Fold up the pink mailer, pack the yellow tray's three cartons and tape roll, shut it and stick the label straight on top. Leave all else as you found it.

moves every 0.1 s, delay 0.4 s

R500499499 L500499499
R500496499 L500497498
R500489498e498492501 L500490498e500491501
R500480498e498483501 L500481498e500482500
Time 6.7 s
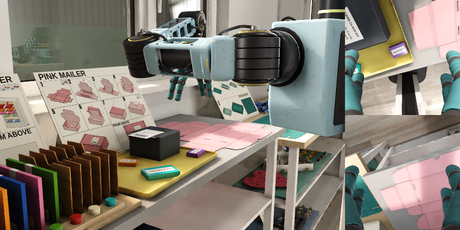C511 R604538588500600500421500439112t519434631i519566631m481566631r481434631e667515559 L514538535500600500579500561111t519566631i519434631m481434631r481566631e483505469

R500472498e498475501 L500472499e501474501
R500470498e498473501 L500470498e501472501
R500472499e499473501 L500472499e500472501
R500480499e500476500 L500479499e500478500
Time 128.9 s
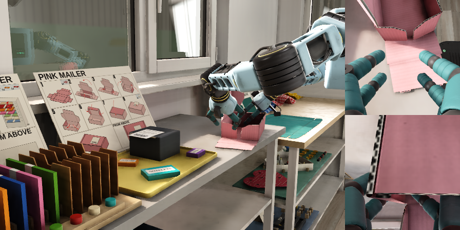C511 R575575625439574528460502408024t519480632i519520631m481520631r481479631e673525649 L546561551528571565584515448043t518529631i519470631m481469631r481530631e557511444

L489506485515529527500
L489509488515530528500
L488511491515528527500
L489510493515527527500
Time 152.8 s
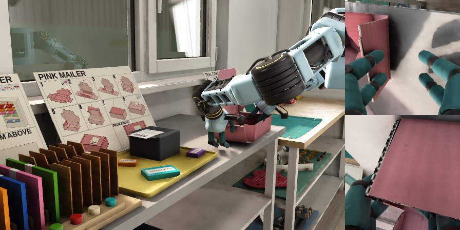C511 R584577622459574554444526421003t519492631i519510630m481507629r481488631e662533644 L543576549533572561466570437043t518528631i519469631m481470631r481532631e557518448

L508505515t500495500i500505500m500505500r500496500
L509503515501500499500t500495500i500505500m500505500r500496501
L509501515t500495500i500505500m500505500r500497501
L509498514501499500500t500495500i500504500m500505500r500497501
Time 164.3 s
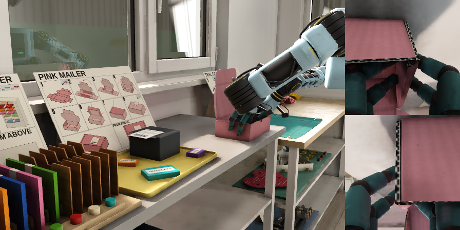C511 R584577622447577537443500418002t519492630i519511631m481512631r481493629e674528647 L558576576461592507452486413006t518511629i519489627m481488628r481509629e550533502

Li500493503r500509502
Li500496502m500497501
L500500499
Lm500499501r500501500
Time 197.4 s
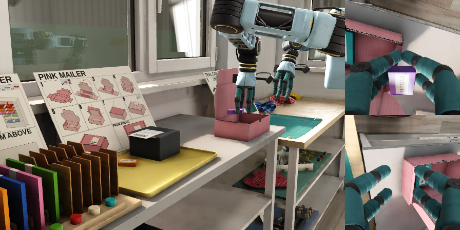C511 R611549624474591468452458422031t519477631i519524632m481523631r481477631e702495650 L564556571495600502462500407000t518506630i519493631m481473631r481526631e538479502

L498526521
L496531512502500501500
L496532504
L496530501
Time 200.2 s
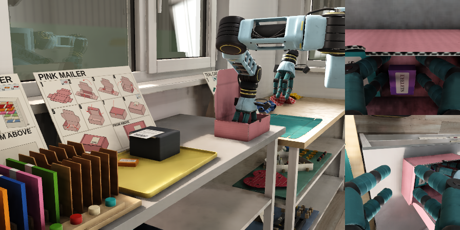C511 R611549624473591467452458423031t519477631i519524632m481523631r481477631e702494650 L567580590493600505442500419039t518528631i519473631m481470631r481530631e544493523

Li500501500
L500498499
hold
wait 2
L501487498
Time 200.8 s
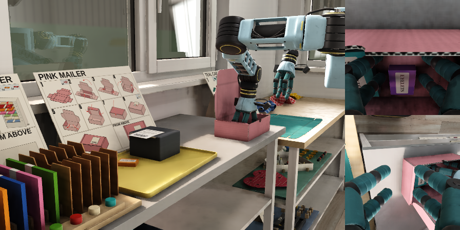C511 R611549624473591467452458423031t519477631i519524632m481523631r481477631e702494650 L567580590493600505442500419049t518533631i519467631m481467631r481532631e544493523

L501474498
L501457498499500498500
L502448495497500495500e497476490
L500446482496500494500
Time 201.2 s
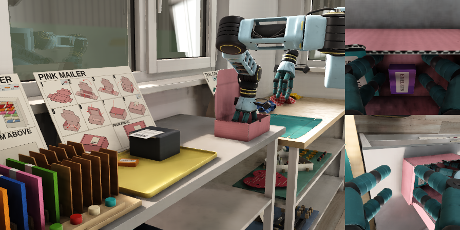C511 R611549624473591467452458423031t519477631i519524632m481523631r481477631e702494650 L567580590493600505442500419049t518533631i519467631m481467631r481532631e544493523

L497451465496500495500
L487462448497500497500
L477473438498500498500e486485437
L468483433e489492428
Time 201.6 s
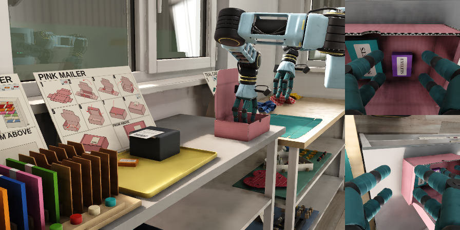C511 R611549624473591467452458423031t519477631i519524632m481523631r481477631e702494650 L568566589496600503442500419049t518533631i519467631m481467631r481532631e543487521

L466489436e495496430
L475494454
L487497475
hold
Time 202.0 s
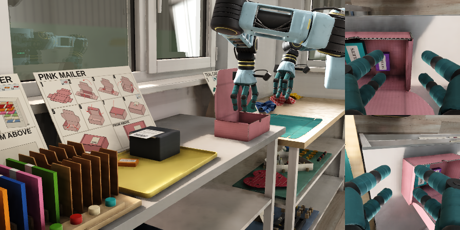C511 R611549624473591467453458423031t519477631i519524632m481523631r481477631e702495650 L563553572499600501442501419049t518533631i519467631m481467631r481532631e538480505

hold
hold
hold
hold
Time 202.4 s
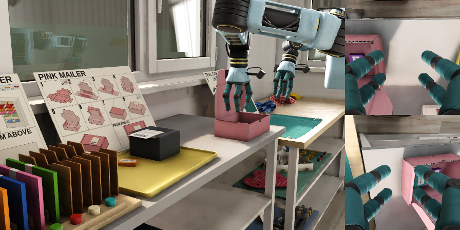C511 R611549624473591468452458422031t519477631i519524632m481523631r481477631e702495649 L555551558500600501442501419049t518533631i519467631m481467631r481532631e537479486

hold
L499500498
hold
hold
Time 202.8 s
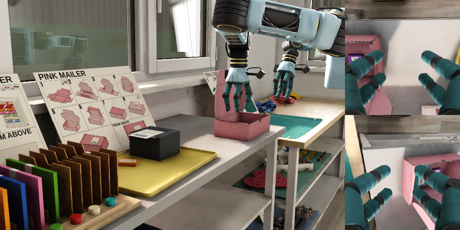C511 R611549624473591468452458422031t519477631i519524632m481523631r481477631e702495650 L555551558500600500442500419049t518533631i519467631m481467631r481532631e537479485

hold
hold
B501504500
B503516500
B505530500
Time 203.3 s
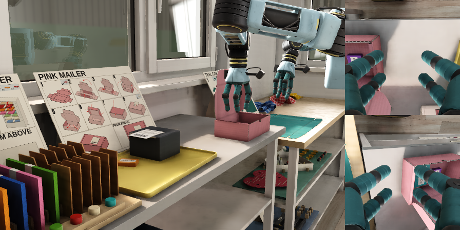C511 R611549624474591468452458422031t519477631i519524632m481523631r481477631e702495650 L554551558500600500442500419049t518533631i519467631m481467631r481532631e537479485

B506538500
B505534500
B503520500
hold
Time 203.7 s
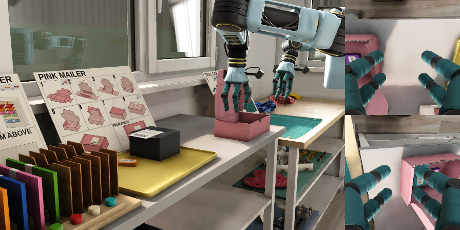C511 R609549622473591467453458423031t519477631i519524632m481523631r481477631e700495648 L553551556499600500442499419049t518533631i519467631m481467631r481532631e535479483

hold
hold
hold
hold
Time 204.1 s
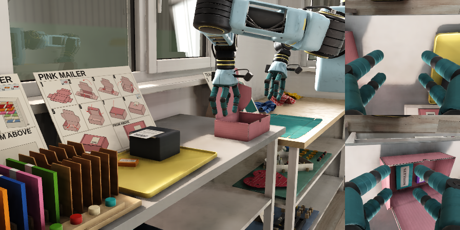C511 R599549611474591468452459422031t519477631i519524632m481523631r481477631e691495638 L542552545501600501442501418049t518533631i519467631m481467631r481532631e526479474

L499500497
hold
hold
hold
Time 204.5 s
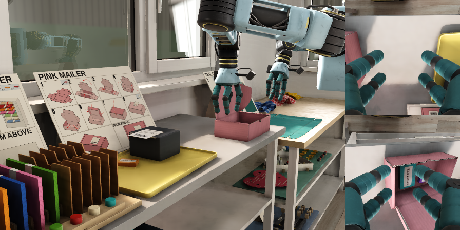C511 R601549613473591467452458423031t519477631i519524632m481523631r481477631e691495638 L544551547500600500442500419049t518533631i519467631m481467631r481532631e527479474

hold
hold
L481499481500511500500t500508500i500492500m500491500r500509500
L462498464500521500500t500514500i500486500m500486500r500514500
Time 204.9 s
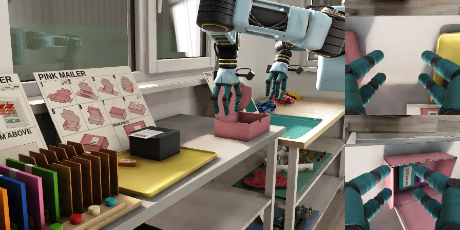C511 R601549613473591467452458423031t519477631i519524632m481523631r481477631e691495638 L544551547500600500442500419049t518533631i519467631m481467631r481532631e527479474

L446498449500529500500r500513500
L443498445500531500500t500507500e515509442
L442499444500532500500
L442498446500532501500
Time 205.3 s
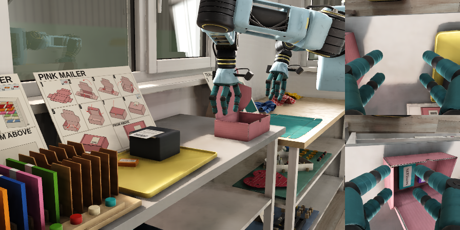C511 R601549613473591467452458423031t519477631i519524632m481523631r481477631e691495638 L541551544500600500437500422057t518537631i519464631m481464631r481536631e527479473

L442499447499531501500
L441500448499530501500
L438503454499528501500
L434505460499526501500
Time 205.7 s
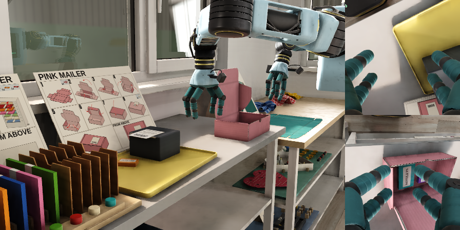C511 R601549613473591468452458423031t519477631i519524632m481523631r481477631e691495638 L521551526501600501413501450076t518547631i519454631m481454631r481546631e531483453

L430509469499523502500e492500513
L428512475499520502500e486499524
L426513479500518502500e481500535
L429513481500516502500e481504540
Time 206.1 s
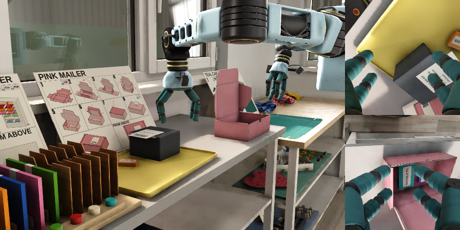C511 R601549613473591468452458422031t519477631i519524632m481523631r481477631e691495638 L501551510501600501401502483077t518547631i519453631m481454631r481546631e536487442

L450509487500511502500e486505532
Le493502518
L493500498
hold
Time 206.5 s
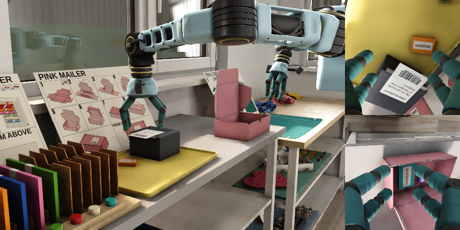C511 R600549613473591468452458422031t519477631i519524632m481523631r481477631e691494638 L476555501502600501400502507077t518547631i519453631m481454631r481546631e532487449

hold
L500512497500501501500t500499500i500501500m500501500r500499500
L500524494t500491500i500513500m500513500r500487500
L500533491t500496500i500503500m500503500r500497500
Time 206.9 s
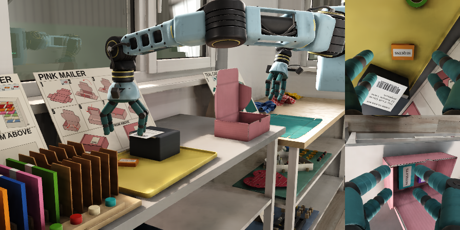C511 R600549613474591468452459422031t519477631i519524632m481523631r481477631e691495638 L466557498501600500401501514077t518547631i519453631m481454631r481546631e529488457

L501534492t500487500i500518499m500518499r500481499
L501533496t500502500i500497500m500497500r500503500
L501531499m500495500r500505500
L501527501
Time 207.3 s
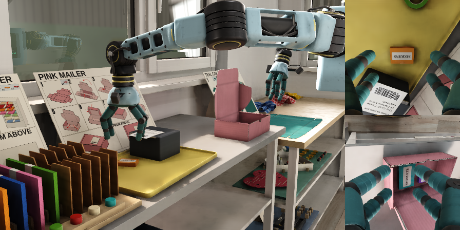C511 R601549613474591468452458422031t519477631i519524632m481523631r481477631e691495638 L466562497500600500401500515067t518542631i519459631m481459631r481541631e529489457

L501523501
L501519501
L501515500
L501509500
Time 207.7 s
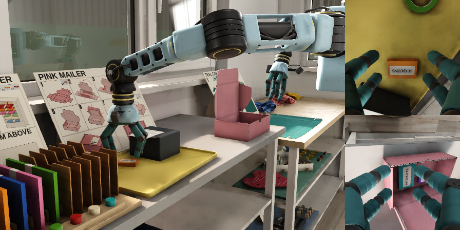C511 R601549613474591468452458422031t519477631i519524632m481523631r481477631e691495638 L466573496501600500401500515066t518542631i519460631m481460631r481540631e528494458

hold
hold
hold
hold
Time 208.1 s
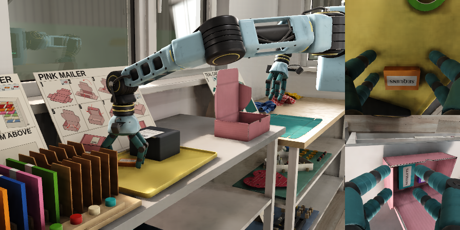C511 R601549613474591468452458422031t519477631i519524632m481523631r481477631e691495638 L466580496500600500401500515069t518543631i519457631m481457631r481543631e528497460

hold
L502499500
L502499501
hold
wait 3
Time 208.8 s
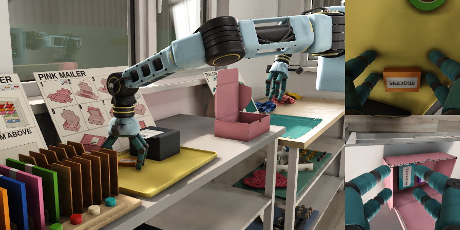C511 R600549613474591468452458422031t519477631i519524632m481523631r481477631e691495638 L466581496500600500401500515069t518543631i519457631m481457631r481543631e528498460

Lt500488500i500512500m500512500r500488500
hold
Lt500489500i500511500m500511500r500489500
Lt500497499i500506499m500506499r500494499
Lt500494499i500510498m500512498r500488498
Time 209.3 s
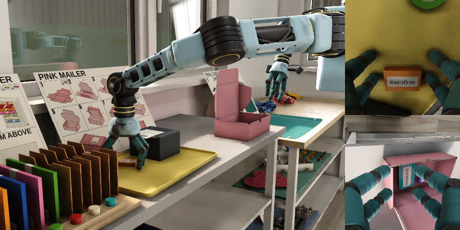C511 R601549613474591468452458422031t519477631i519524632m481523631r481477631e691495638 L466581497500600500401500515069t518543631i519458631m481457631r481542631e528498460

Lt500491498i500516496m500519496r500480496
Lt500491498i500515496m500520495r500480495
Lt500503501i500494501m500504500r500496500
Li500489503m500504500
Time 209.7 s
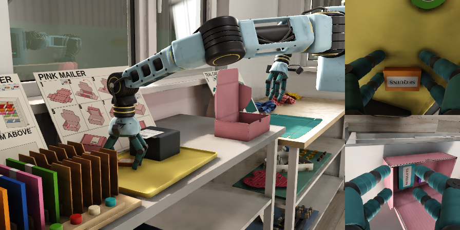C511 R601549613474591468452458422031t519477631i519524632m481523631r481477631e691495638 L466581497500600500401500515044t518530631i519470631m481466631r481534631e528498460

Lm500505500r500495500
Lm500507500
Lr500493499
Lm500508499r500492499
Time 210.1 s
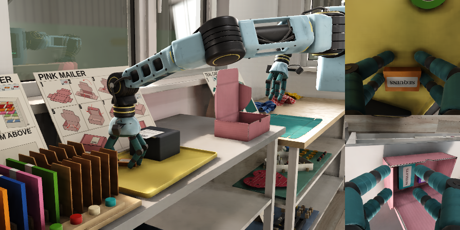C511 R601549613474591468452458422031t519477631i519524632m481523631r481477631e691495638 L466581497500600500401500515030t518525630i519478629m481466631r481533631e528498460

Lm500509499r500491499
Lm500510499
Lm500510498r500490499
Lm500511498r500489499
Lm500512498
Lm500512498r500488498
Lm500513498r500487498
L500492498r500486498
L499479496m500514497e500488497
L498462495r500485497e502483492
L498449495m500515497e503479491
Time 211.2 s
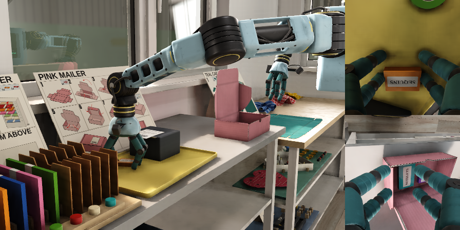C511 R601549613474591468452458422031t519477631i519524632m481523631r481477631e691495638 L466581497500600500401500515042t518529631i519471631m481467632r481533632e528498460

L503443499500499500500m500516497r500484497
L511442505500497500500r500483497
L526454514500491499500m500517496r500483496
L544471525500485499500r500482496
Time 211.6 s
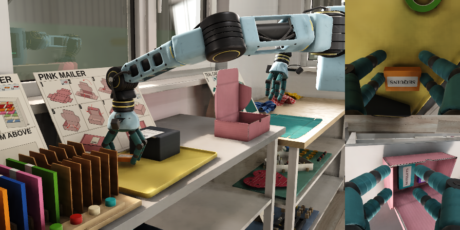C511 R600549613474591468452458422031t519477631i519524632m481523631r481477631e691494638 L466575496500600500401500515042t518529631i519471631m481467631r481533632e528495459

L558488534500480499500m500518496
L566496540500478499500r500481496e506494489
L568499542500477499500m500519496
L569500542500476498500r500480495
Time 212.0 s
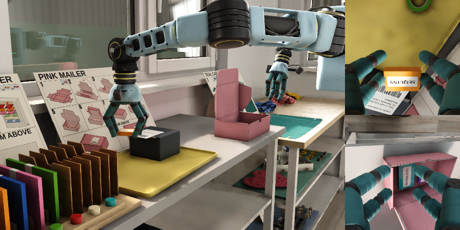C511 R600549613474591468452458422031t519477631i519524632m481523631r481477631e691495638 L469556497499600501401499512042t518529631i519471631m481467631r481533632e531488453

L569501542500476498500m500520495r500479495
L569500542501476498500
L569500543501477499500m500521495r500478495e491494522
L569500543501477499500m500522495e489492530
